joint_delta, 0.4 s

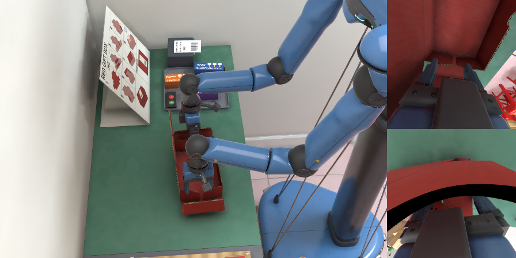R joints -10 16 82 15 -97 8, 525 -79 82, -2 27 -96, 6 -96 -27, 94. L joints -11 15 85 0 -100 -76, 520 134 80, 1 0 -100, -100 -6 -1, 66. Torso joints 759. Base. Camera 549 1071 1529, -1 -64 -77, -100 5 -3

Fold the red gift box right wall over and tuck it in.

R550500481671514465500 L502506473503509497501
